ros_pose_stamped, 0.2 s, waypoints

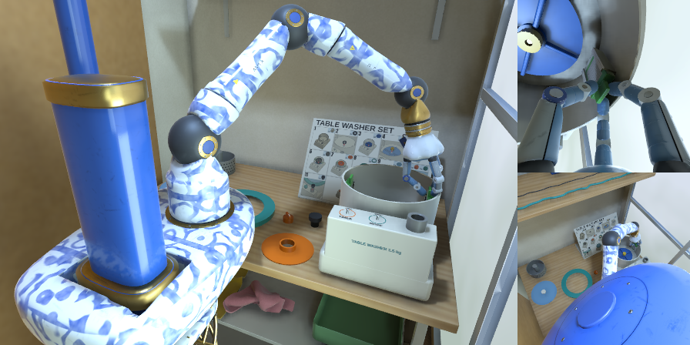R 380 -483 195, -3 -34 -94, 2 -94 34, 17, tips 0 -18 147, 12 7 145, -15 8 146. Base. Camera -499 -418 569, 83 40 -39, 43 -90 0
pose: {position: {x: 0.3804, y: -0.4829, z: 0.1952}, orientation: {x: 0.985, y: 0.005, z: -0.014, w: 0.174}}
gripper: {position: 0.0169}
thumb: {thumb_x: 0.0000, thumb_y: -0.0178, thumb_z: 0.1467}
index: {index_x: 0.0120, index_y: 0.0075, index_z: 0.1446}
middle: {middle_x: -0.0154, middle_y: 0.0080, middle_z: 0.1458}
base: {forward: 0.0000, left: 0.0000, turn_left: 0.000}

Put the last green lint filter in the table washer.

pose: {position: {x: 0.3824, y: -0.4776, z: 0.2109}, orientation: {x: 0.985, y: 0.004, z: -0.010, w: 0.172}}
gripper: {position: 0.0333}
thumb: {thumb_x: 0.0000, thumb_y: -0.0208, thumb_z: 0.1467}
index: {index_x: 0.0280, index_y: 0.0135, index_z: 0.1486}
middle: {middle_x: -0.0244, middle_y: 0.0130, middle_z: 0.1478}
base: {forward: 0.0000, left: 0.0001, turn_left: 0.001}
